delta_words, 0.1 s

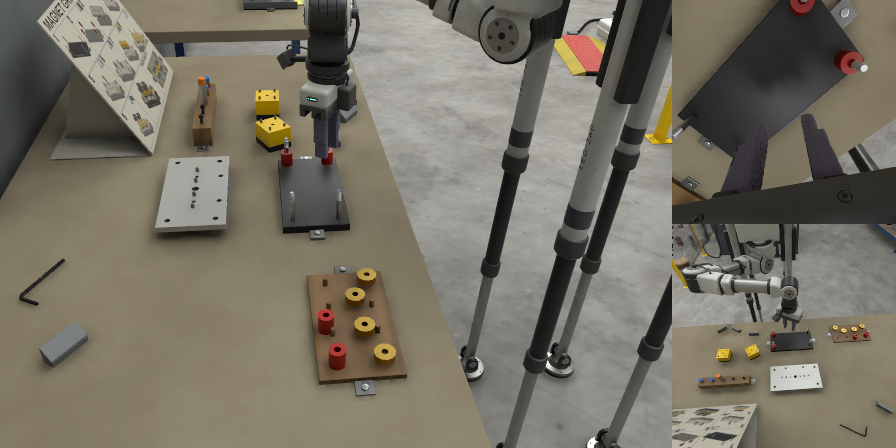R -7 512 946, 0 100 0, 40 0 92, 32. Base. Camera 608, 1 58 81, 100 -2 0

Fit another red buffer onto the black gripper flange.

R right 1 near 73 tipaway 0 B500500500
